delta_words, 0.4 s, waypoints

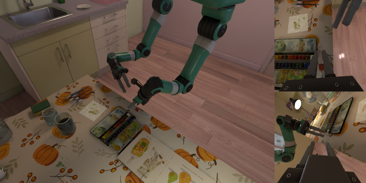R -68 651 724, 42 29 -86, -54 84 2, 40. L -39 686 618, -47 84 26, 56 5 83, 15. Base. Camera 734, 0 68 73, 100 1 0

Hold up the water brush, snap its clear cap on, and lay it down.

R right 0 tipaway 0 L right 6 down 30 away 5 tipaway 1 cw 6 tipright 4 close 8 B500500500
